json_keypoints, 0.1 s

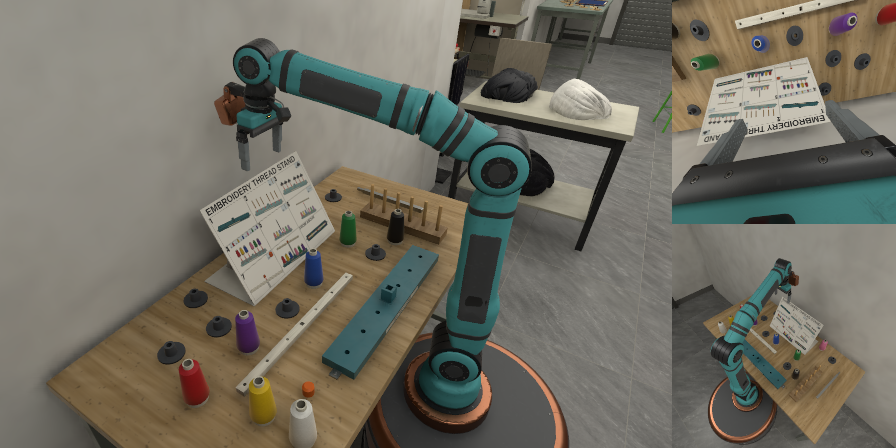R 599 96 407, 6 0 -100, 7 100 0, 110. Base. Camera 0 895 883, 37 -74 -57, -89 -45 1
{"arm": {"points": [592.3, 96.2, 526.9, 594.7, 31.3, 406.8, 603.9, 161.0, 407.3]}, "base": [0.0, 0.0, 0.000]}

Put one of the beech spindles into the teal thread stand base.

{"arm": {"points": [611.1, 45.1, 565.5, 614.0, -20.8, 446.1, 624.6, 108.7, 445.5]}}
